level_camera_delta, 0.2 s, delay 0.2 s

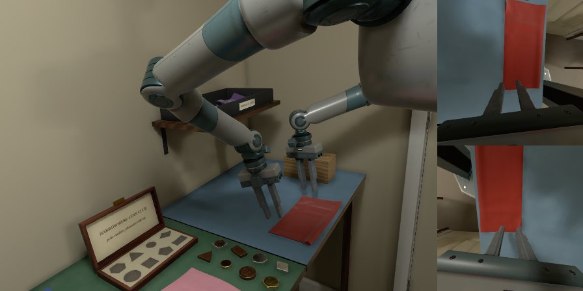R 304 530 1102, 12 99 -10, -69 16 71, 32. L 140 530 916, 28 96 -4, 86 -27 -42, 32. Base. Camera 589, -2 30 95, 100 8 0

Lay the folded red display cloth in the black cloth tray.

R506498482504520504503 L505497509490482502503 B500500500
